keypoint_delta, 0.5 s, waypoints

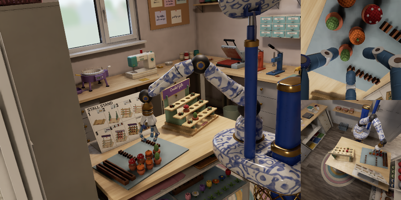R -73 719 1400, 0 100 4, -72 -3 70, 46, tips 0 -31 146, 27 15 147, -27 15 147. Base. Camera 1661, -3 33 94, 99 10 0

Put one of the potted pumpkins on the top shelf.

R446535362483502508493496504t500500500i500500500m500500500
